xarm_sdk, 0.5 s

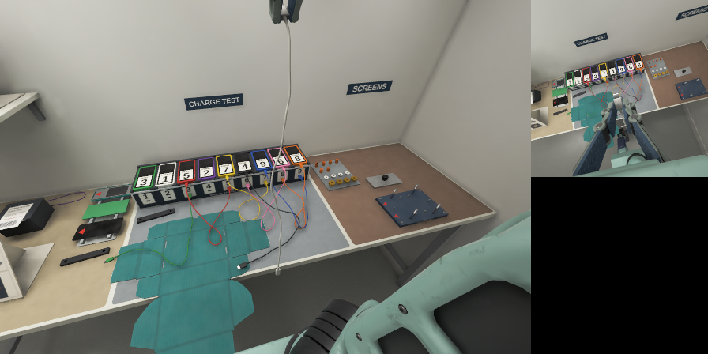R 375 -11 689, 46 -2 -89, 0 -100 3, 15. Base. Camera 2 114 699, 73 -19 -65, -25 -97 0
arm.set_servo_cartesian([375.4, -11.1, 689.4, 178.3, -27.4, 0.9])
arm.set_gripper_position(91)
base.move(0.0, 0.0, 0.0)

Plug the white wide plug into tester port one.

arm.set_servo_cartesian([375.6, -10.5, 689.4, 178.2, -27.4, 0.9])
arm.set_gripper_position(3)
base.move(-0.8, 35.0, 0.0)
